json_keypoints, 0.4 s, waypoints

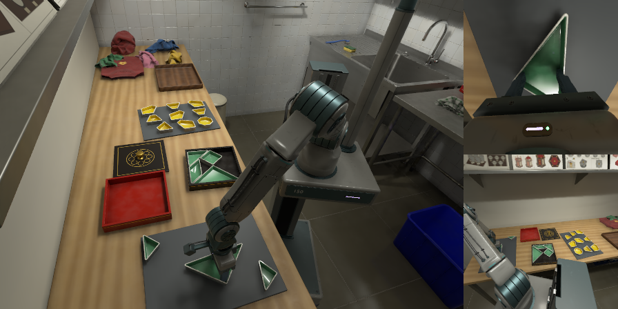R 453 -325 28, 0 0 -100, -88 -47 0, 64. Base. Camera 839 -302 802, -77 -2 -64, -8 99 6
{"arm": {"points": [453.7, -324.2, 147.5, 490.4, -304.9, 27.4, 416.6, -344.7, 27.7]}, "base": [0.0, 0.0, 0.000]}

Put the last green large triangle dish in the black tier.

{"arm": {"points": [450.8, -324.9, 179.0, 490.3, -304.4, 58.8, 410.7, -346.3, 59.2]}}
